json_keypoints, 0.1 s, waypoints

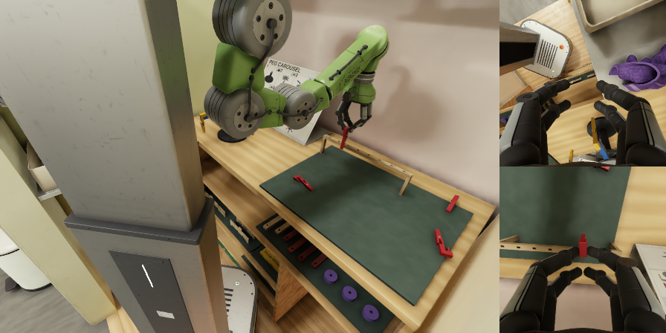R 360 -500 177, 0 -1 -100, 59 81 -1, 8, tips 18 -11 147, 18 13 146, -18 9 145, -18 -9 145. L 337 170 157, 2 -5 -100, 91 41 0, 39, tips 18 27 147, 18 -27 146, -18 -27 147, -18 27 146. Base. Camera -433 -276 558, 79 12 -60, 16 -99 0
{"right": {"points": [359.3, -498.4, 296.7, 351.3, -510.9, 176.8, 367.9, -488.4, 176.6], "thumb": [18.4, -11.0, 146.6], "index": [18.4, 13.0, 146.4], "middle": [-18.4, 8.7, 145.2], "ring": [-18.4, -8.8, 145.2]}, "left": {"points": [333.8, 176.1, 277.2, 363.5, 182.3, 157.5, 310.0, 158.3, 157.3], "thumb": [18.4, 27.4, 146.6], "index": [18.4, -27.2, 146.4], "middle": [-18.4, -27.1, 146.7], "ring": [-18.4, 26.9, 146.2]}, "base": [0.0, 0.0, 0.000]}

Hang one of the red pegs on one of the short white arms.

{"right": {"points": [383.7, -475.2, 305.8, 379.1, -484.6, 185.9, 389.2, -467.3, 185.8], "thumb": [18.4, -8.4, 145.0], "index": [18.4, 8.7, 145.1], "middle": [-18.4, 8.7, 144.9], "ring": [-18.4, -8.5, 145.1]}, "left": {"points": [334.6, 175.5, 277.1, 364.9, 181.8, 157.4, 310.4, 157.4, 157.2], "thumb": [18.4, 28.3, 146.0], "index": [18.4, -27.3, 146.4], "middle": [-18.4, -27.5, 146.6], "ring": [-18.4, 27.2, 146.3]}, "base": [0.1, 0.1, 0.000]}
